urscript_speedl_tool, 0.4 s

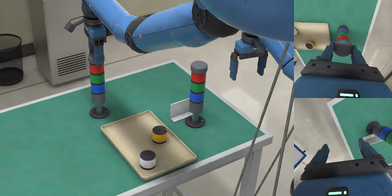R 349 864 1441, 0 100 0, -95 0 -32, 94. L -165 811 1453, 0 100 0, -37 0 93, 54. Base. Camera 1045, 0 56 83, 100 -1 0

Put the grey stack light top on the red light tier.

speedl(in_tool([0.000, 0.000, 0.000, 0.00, 0.00, 0.00]), a=5) # right
rq_move(0) # right
speedl(in_tool([-0.001, -0.001, 0.000, -0.01, 0.01, 2.24]), a=5) # left
rq_move(136) # left
set_base([0.000, 0.000, 0.000])
